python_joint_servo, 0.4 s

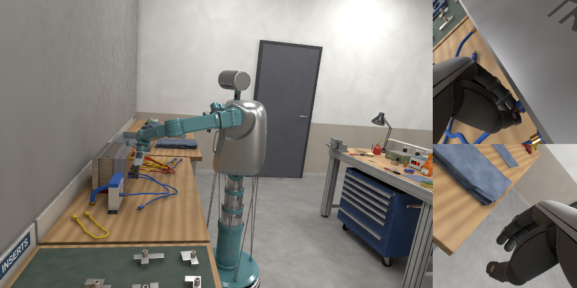R joints 100 109 -99 141 50 -97 99, 274 -505 238, 0 0 -100, 35 -94 0, 28, tips 15 25 124, 21 69 125, 4 68 125. L joints 81 29 -101 66 68 -92 151, 541 299 82, 12 -12 -99, 29 -94 15, 5, tips 16 -33 125, 21 -54 125, 5 -53 128. Torso joints 400. Base. Camera -76 1731 633, 12 -97 -22, -99 -14 8
right.servo_j([1.746, 1.900, -1.732, 2.453, 0.872, -1.687, 1.736])
right.gripper.move(0.028)
right.move_thumb(0.015, 0.025, 0.124)
right.move_index(0.021, 0.069, 0.125)
right.move_middle(0.004, 0.068, 0.125)
left.servo_j([1.417, 0.508, -1.760, 1.160, 1.190, -1.610, 2.635])
left.gripper.move(0.005)
left.move_thumb(0.016, -0.033, 0.125)
left.move_index(0.021, -0.054, 0.125)
left.move_middle(0.005, -0.053, 0.128)
torso.move(0.400)
base.move(0.000, 0.000, 0.000)

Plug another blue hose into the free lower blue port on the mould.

right.servo_j([1.745, 1.890, -1.734, 2.447, 0.873, -1.690, 1.740])
left.servo_j([1.421, 0.474, -1.752, 1.058, 1.184, -1.591, 2.570])
left.gripper.move(0.000)
left.move_thumb(0.015, -0.045, 0.122)
left.move_index(0.020, -0.048, 0.124)
left.move_middle(0.004, -0.043, 0.124)
